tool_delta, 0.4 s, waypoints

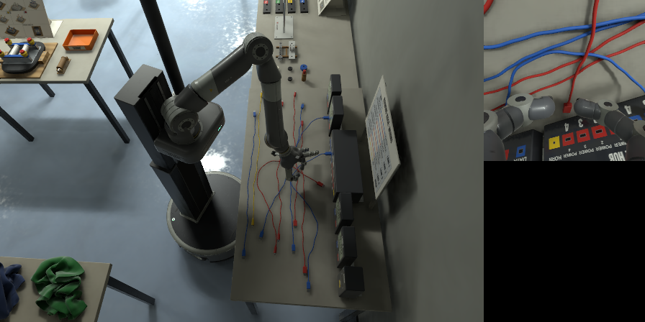R 165 1453 788, 43 89 -15, 54 -13 83, 21, tips 0 -23 157, 30 125 157, 0 21 160, -30 123 158. Base. Camera 1507, -7 86 51, 100 8 0

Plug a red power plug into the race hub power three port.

R475507512501500500499t500500500i500500501m500500500r500502499 B500500500
